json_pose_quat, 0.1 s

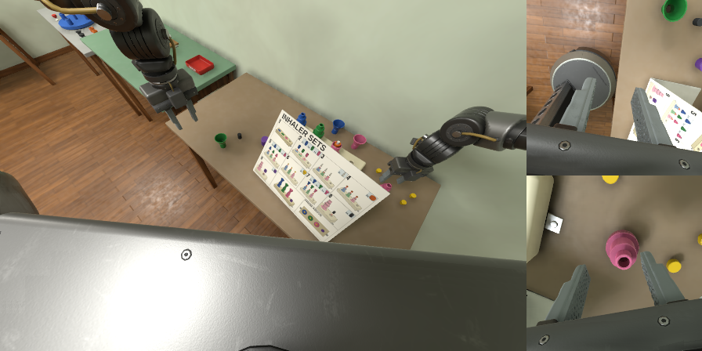R 466 -462 932, 0 0 -100, 0 -100 0, 56. L 470 260 1171, 0 0 -100, 71 -71 0, 40. Camera 114 5 1540, 47 4 -88, 9 -100 0
{"right": {"position": [0.466, -0.462, 0.932], "rotation": [0.002, -1.000, 0.002, -0.001], "gripper": 0.056}, "left": {"position": [0.470, 0.260, 1.171], "rotation": [0.001, 0.924, 0.383, 0.001], "gripper": 0.040}}

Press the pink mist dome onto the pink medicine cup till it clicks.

{"right": {"position": [0.458, -0.473, 0.927], "rotation": [0.000, -1.000, 0.002, -0.001]}, "left": {"position": [0.470, 0.261, 1.171], "rotation": [0.001, 0.923, 0.384, 0.001]}}
